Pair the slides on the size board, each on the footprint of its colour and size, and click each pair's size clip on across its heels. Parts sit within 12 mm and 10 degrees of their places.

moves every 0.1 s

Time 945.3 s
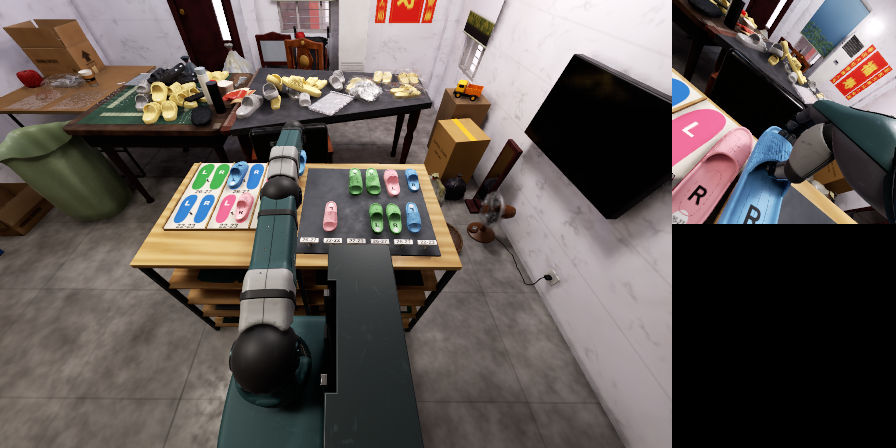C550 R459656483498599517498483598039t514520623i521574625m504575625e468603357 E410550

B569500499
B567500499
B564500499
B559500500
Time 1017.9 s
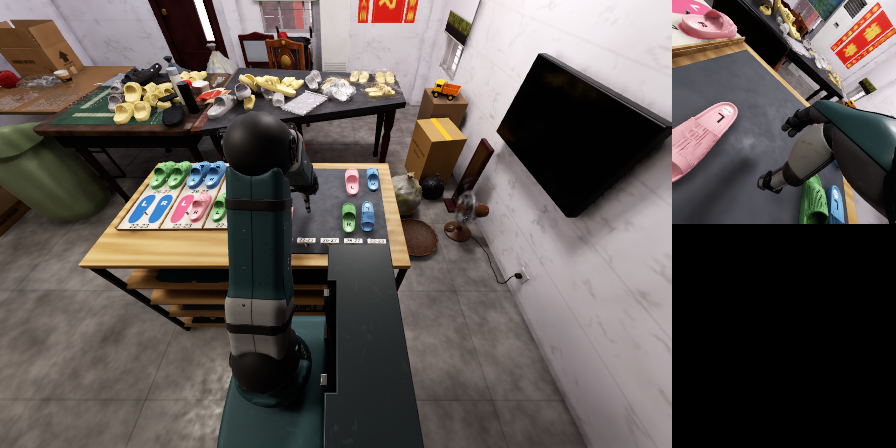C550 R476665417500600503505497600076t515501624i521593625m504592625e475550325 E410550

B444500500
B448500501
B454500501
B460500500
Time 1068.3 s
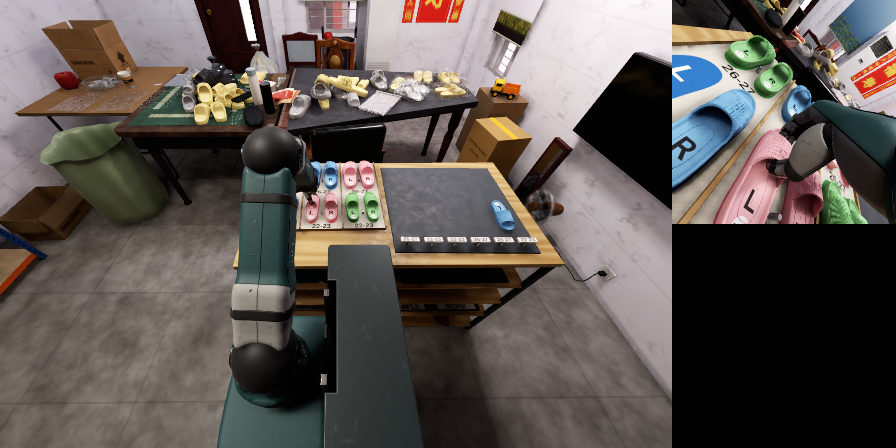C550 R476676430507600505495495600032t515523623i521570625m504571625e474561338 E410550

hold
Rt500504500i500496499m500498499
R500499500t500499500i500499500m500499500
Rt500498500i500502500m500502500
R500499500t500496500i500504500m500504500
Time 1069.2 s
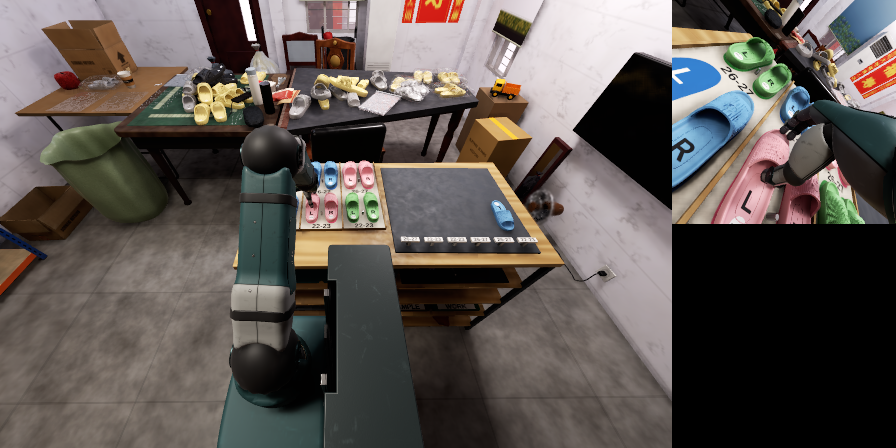C550 R476674430507600505495495600066t515506625i521587626m504587626e474560337 E410550

R500477498497506504500
R501469498495510508500
R501471496491517512500
R501477495488523516500
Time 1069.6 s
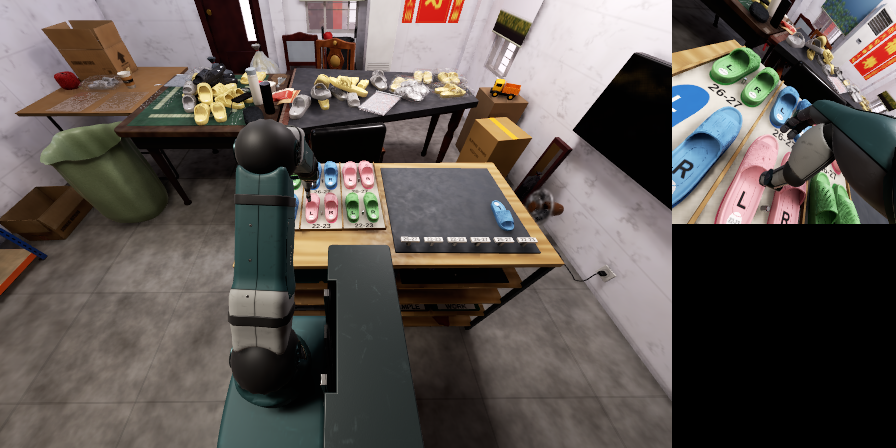C550 R475663429496600497510503599068t515505624i521588626m504588625e475555332 E410550

R502488494486531519500
R503497493483538520500
R505501492481545520500
R508501492479550518500
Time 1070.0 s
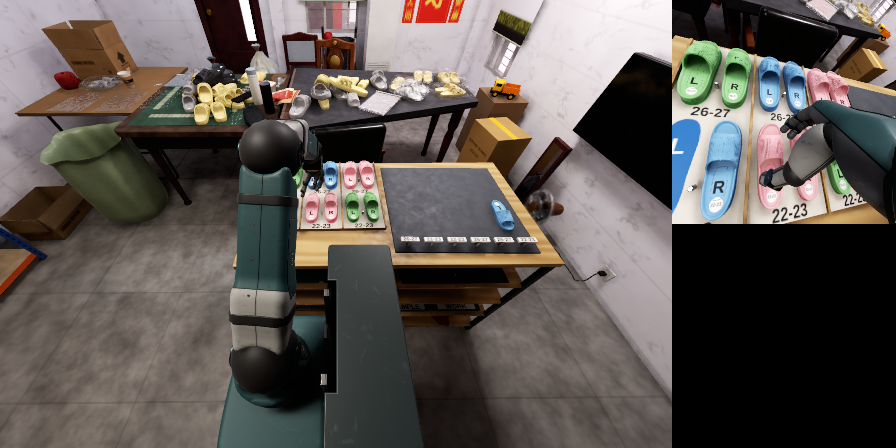C550 R475660425462591486555535576068t515505624i521588626m504588625e476557333 E410550

R511501491478553515500
R512501490478554511500
R514501489478554506500
R516501488477554502500
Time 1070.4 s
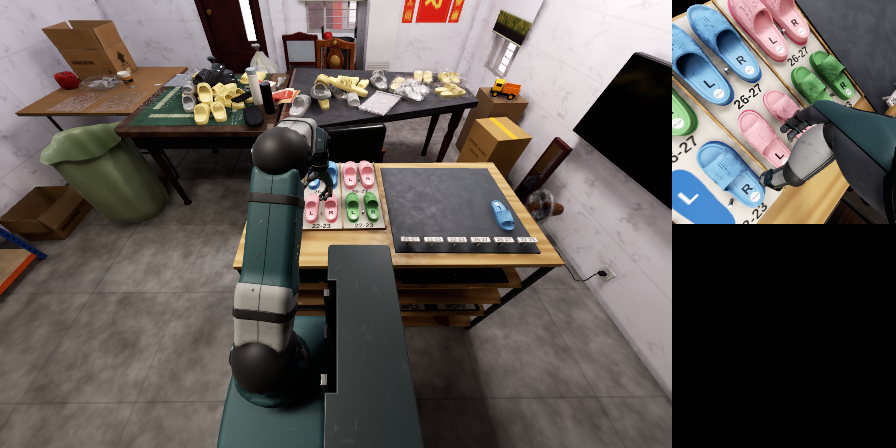C550 R479660422440580499580560503068t515505624i521588626m504588625e479562338 E410550

R518500486477554498500
R519500484476554494500
R519499482475553490500
R518499482475549486500
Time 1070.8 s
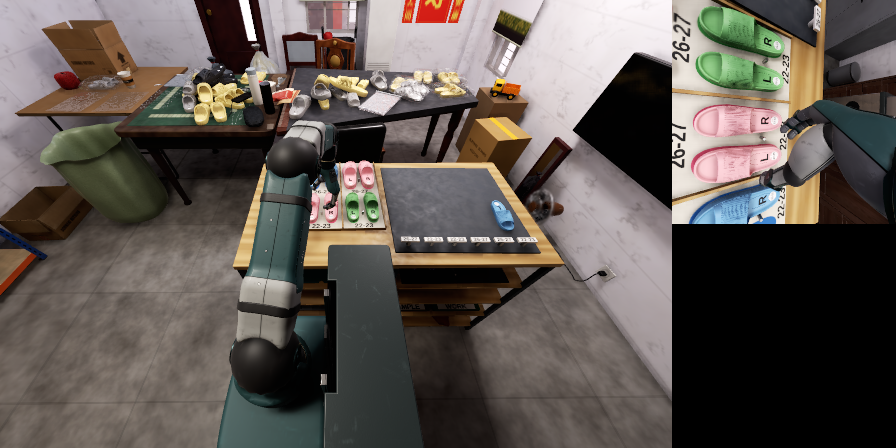C550 R488660416453587515554541427068t515505624i521588626m504588625e482571344 E410550

R516499482477543485500
R514501483479537484500
R511506486483529486500
R509512489486522488500
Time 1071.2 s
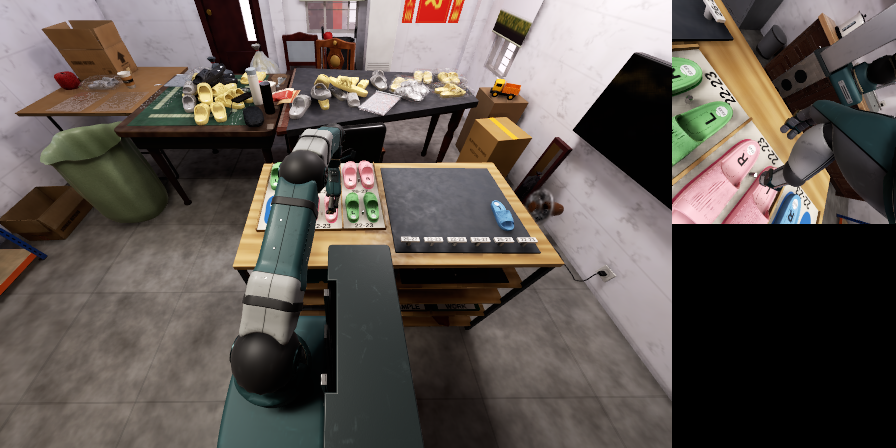C550 R496661408481598505510507401068t515505624i521588626m504588625e485581349 E410550

R506515492490514492500
R503514496494508495500
R501509498498504497500
hold
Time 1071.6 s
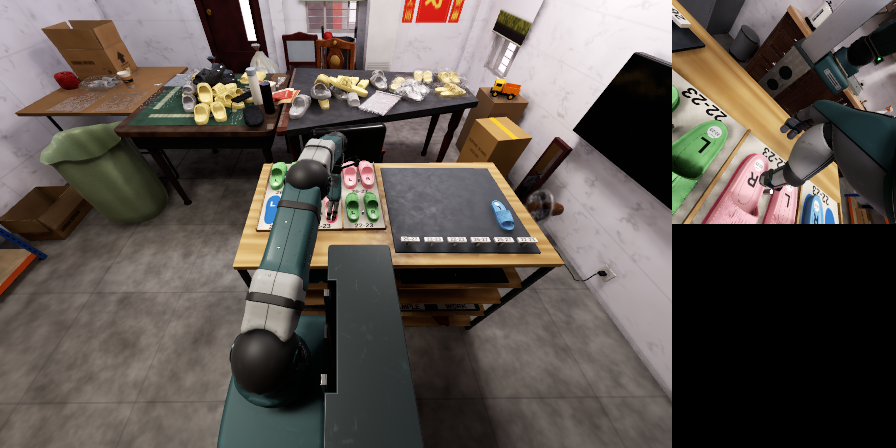C550 R498666406490599497495497400068t515505624i521588626m504588625e486588352 E410550

hold
hold
B499500499
B494500499
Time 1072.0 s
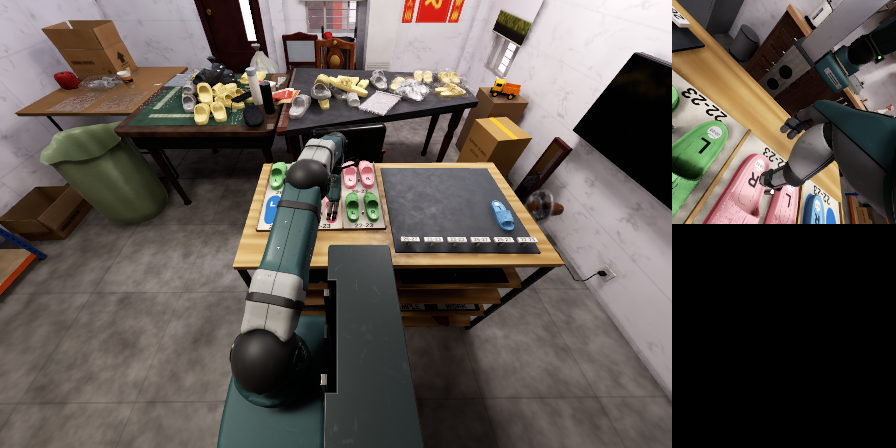C550 R498666406490599498495497400068t515505624i521588626m504588625e486587352 E410550

B487500500
R501500500 B480500501
B474500501
B469500501
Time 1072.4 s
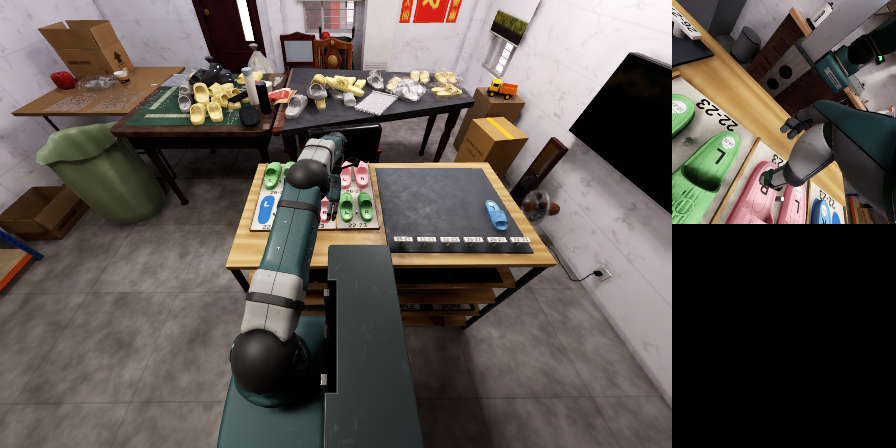C550 R498666406490599498495497400068t515505624i521588626m504588625e486587352 E410550

B463500501
B456500502
B451500502
B446500502
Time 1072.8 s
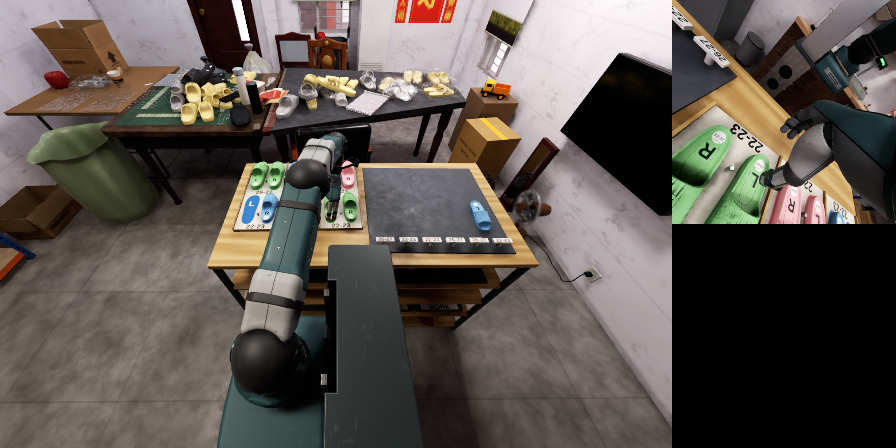C550 R498666406490599498495497400068t515505624i521588626m504588625e486587352 E410550

B442500501
B438500502
B435500502
B432500502
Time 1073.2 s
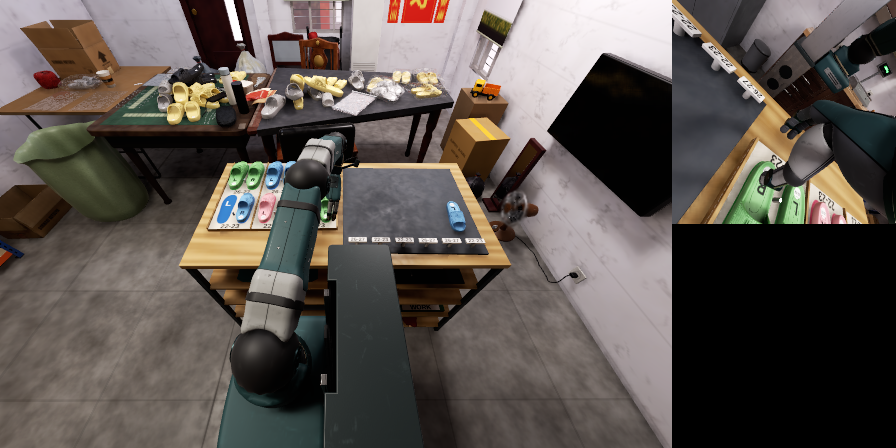C550 R498666406490599498495497400068t515505624i521588626m504588625e486587352 E410550

B429500502
B428500502
B426500502
B426500502
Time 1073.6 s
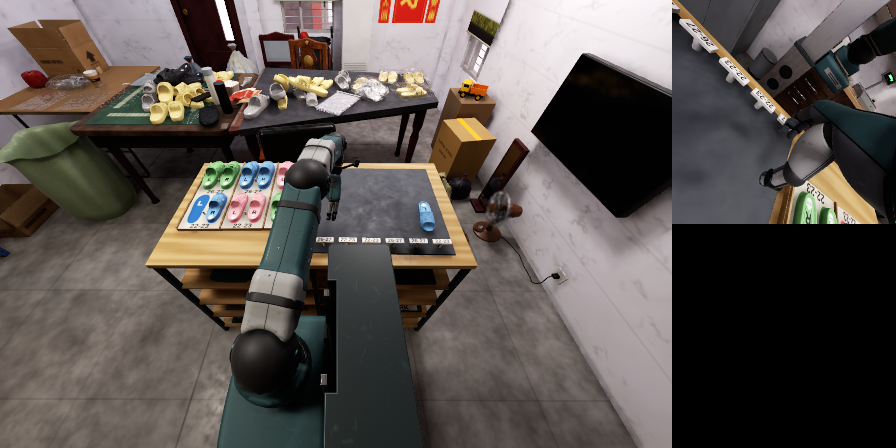C550 R498666406490599498495497400068t515505624i521588626m504588625e486587352 E410550

B426500502
B427500502
B428500502
B430500502
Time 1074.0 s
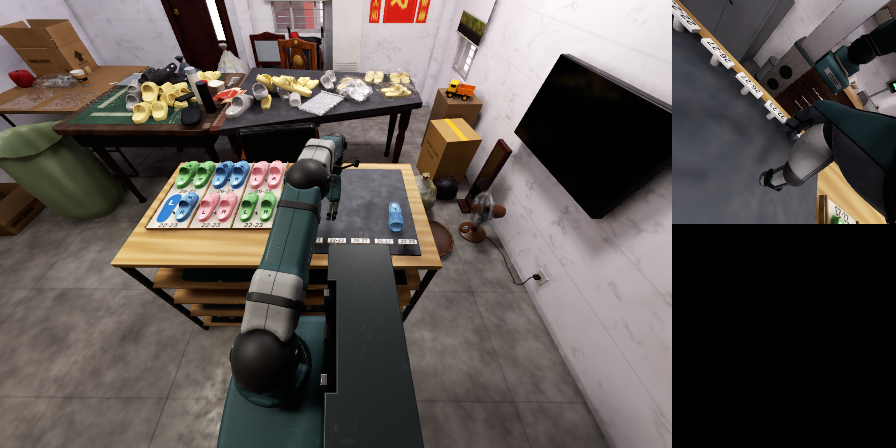C550 R498666406490599498495497400068t515505624i521588626m504588625e486587352 E410550

B433500502
B436500501
B439500501
B443500501
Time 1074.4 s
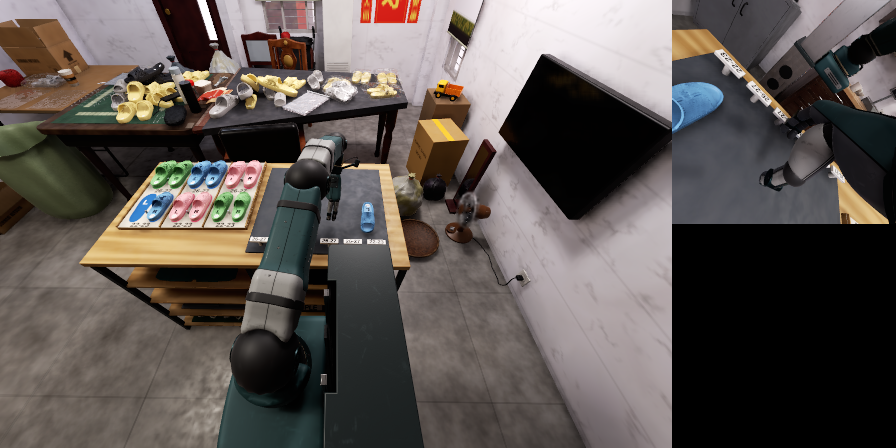C550 R498666406490599498495497400068t515505624i521588626m504588625e486587352 E410550

B447500502
B453500502
B458500501
B464500501
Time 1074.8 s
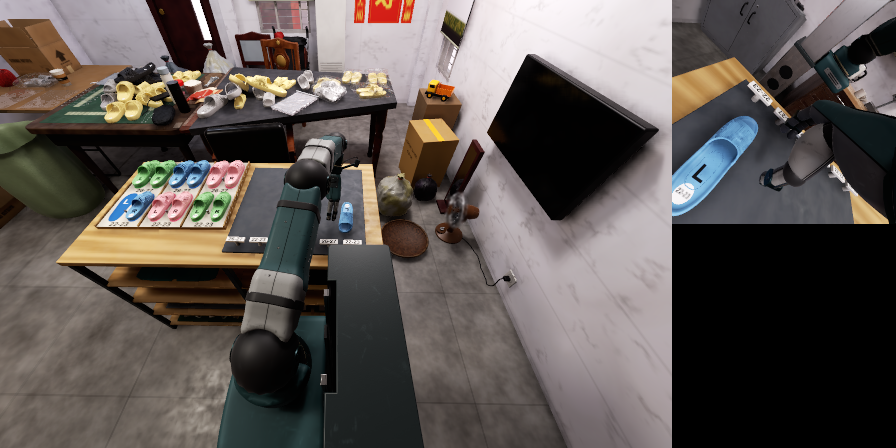C550 R498666406490599498495497400068t515505624i521588626m504588625e486587352 E410550

B470500501
B476500501
B483500500
B489500500
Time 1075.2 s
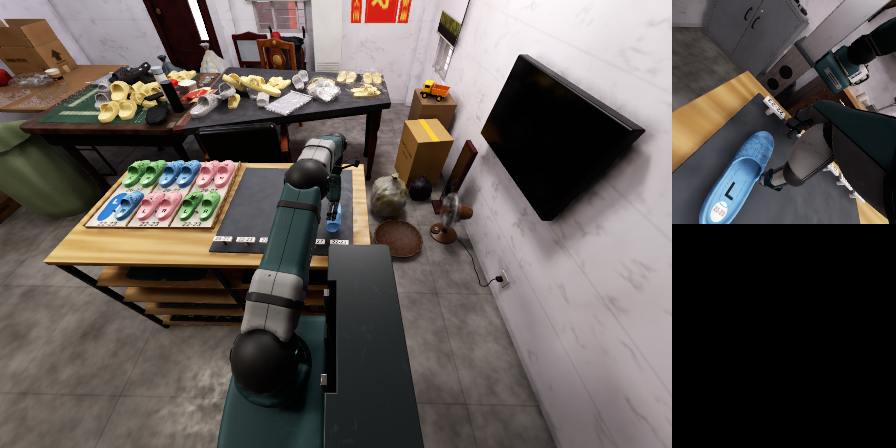C550 R498666406490599498495497400068t515505624i521588626m504588625e485587352 E410550

hold
hold
hold
hold
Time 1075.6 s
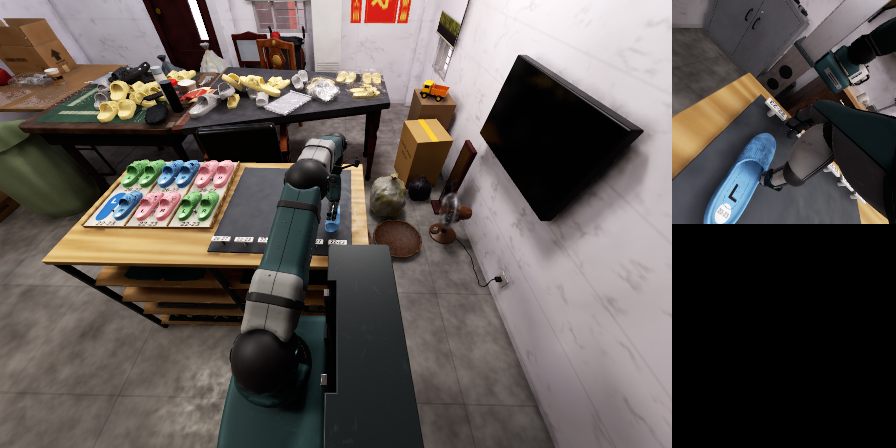C550 R498666406490599498495497400068t515505624i521588626m504588625e486587352 E410550

hold
hold
hold
R500503499
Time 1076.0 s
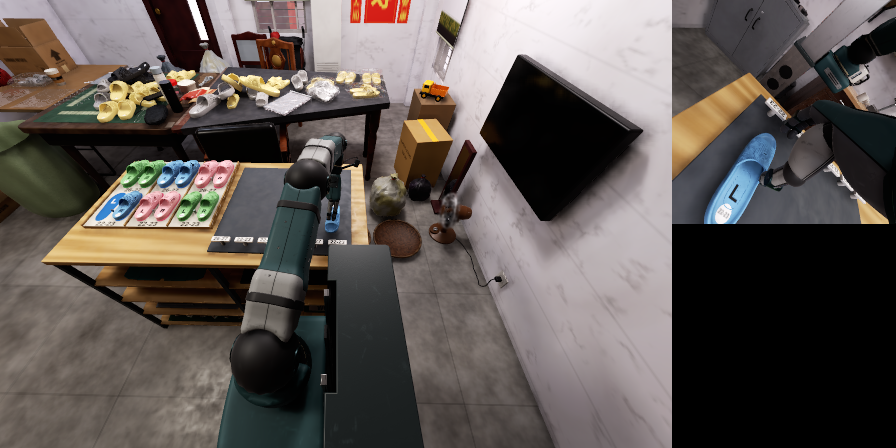C550 R498666406490599498495497400068t515505624i521588626m504588625e486587352 E410550

R501507497
R501512497
R501516497
R500519498
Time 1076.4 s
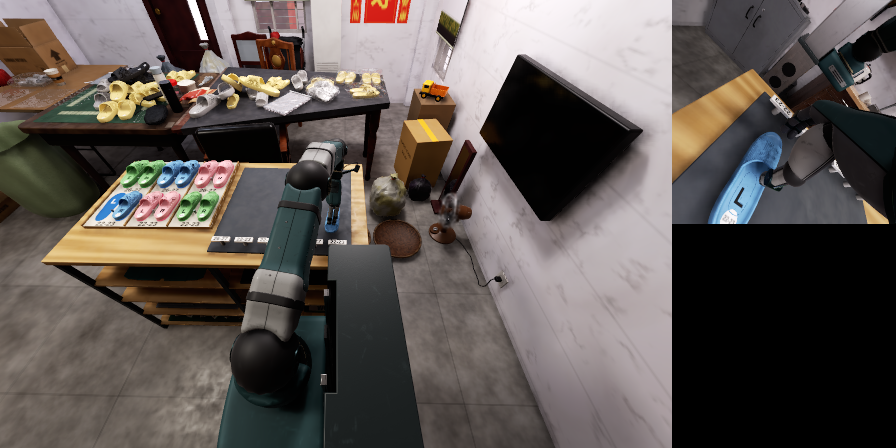C550 R498672404490599498494497400068t515505624i521588626m504588625e486588352 E410550

R500519499
R500514500500500500500
R500509500
R500504500
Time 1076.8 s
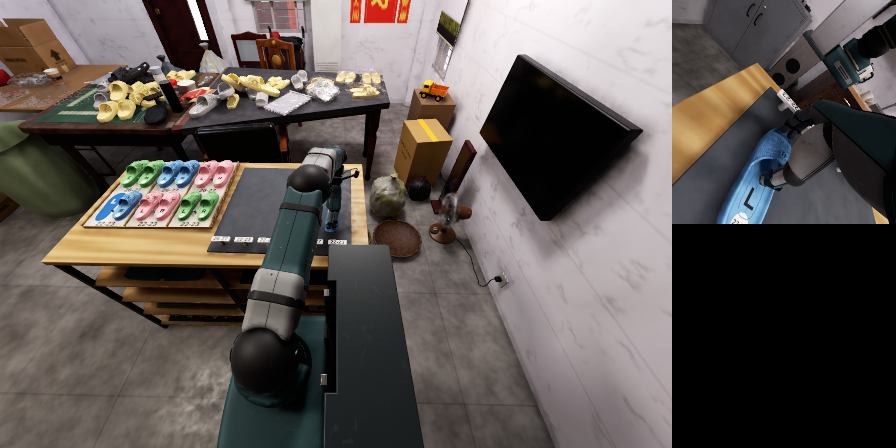C550 R498678404490599498495497400068t515505624i521588626m504588625e486592353 E410550

R500501500
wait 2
R500500500t500513500i500489500m501488500
R500501500
Rt500512500i500489500m500488500
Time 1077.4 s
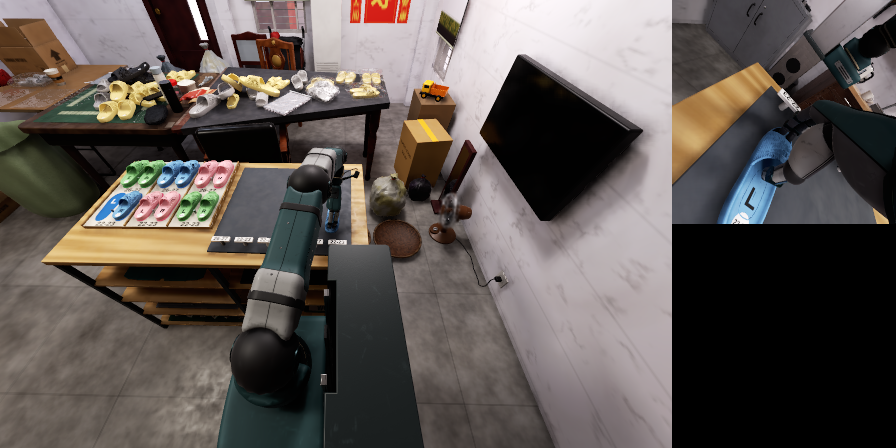C550 R498678404490599498494497400051t515514624i521580626m504579626e486592353 E410550

Rt500510500i500488500m500487500
Rt500509500i500488500m500492500
Rt500509500i500494500m500494500
R500498500t501501499i500498499m500499499
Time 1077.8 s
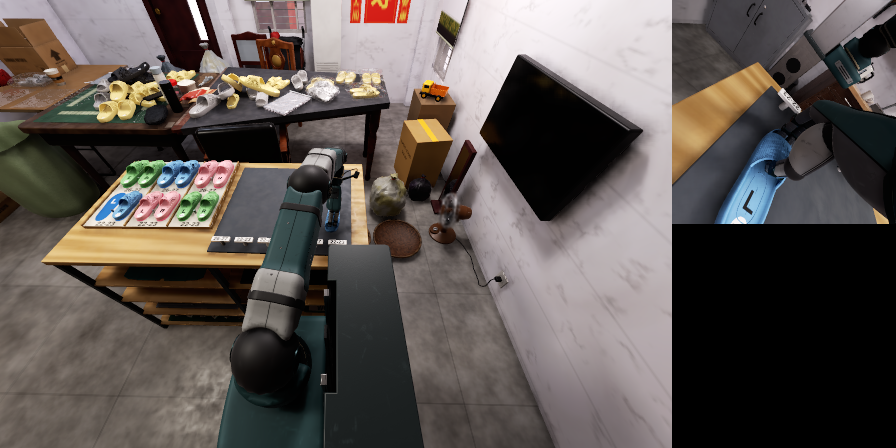C550 R498678404490599498494497400035t515521625i521571626m504571626e486592353 E410550

R500494500t501505498i500496498m500497498
R499484501501498501500t501509498i500492498m500495498
R498474502502496503500t501510498
R495467504506491505500t500510499i500493499m500495499
